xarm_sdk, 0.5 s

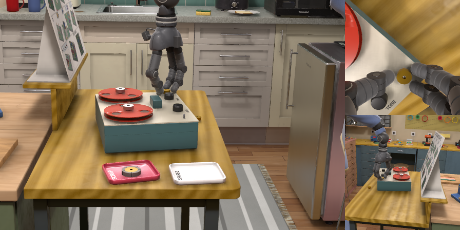R 678 -162 104, 0 0 -100, -50 -87 0, 23, tips 0 -23 177, 15 22 178, -15 22 178. Base. Camera 355 1443 512, 18 -94 -29, -98 -19 2
arm.set_servo_cartesian([677.7, -161.6, 103.7, 179.8, -0.1, -29.8])
arm.set_gripper_position(128)
arm.move_thumb(0.0, -23.4, 176.7)
arm.move_index(15.2, 22.0, 177.9)
arm.move_middle(-15.2, 21.8, 177.9)
base.move(0.0, 0.0, 0.0)

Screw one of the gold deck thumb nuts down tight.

arm.set_servo_cartesian([674.4, -162.3, 103.1, 180.0, 0.0, 26.0])
arm.set_gripper_position(129)
arm.move_index(15.2, 21.2, 177.8)
arm.move_middle(-15.2, 21.6, 177.9)
base.move(0.0, 0.1, 0.0)
